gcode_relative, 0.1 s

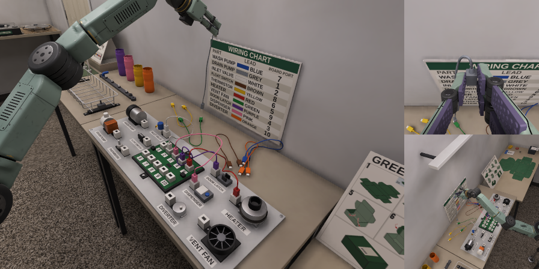R 1008 84 1294, 84 -2 -54, -2 -100 0, 15. Base. Camera 365 -560 1450, 57 60 -57, 74 -67 3

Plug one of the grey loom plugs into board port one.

G91 G1 X0.0 Y0.0 Z0.0 A0.0 B0.0 C0.0 S0.2
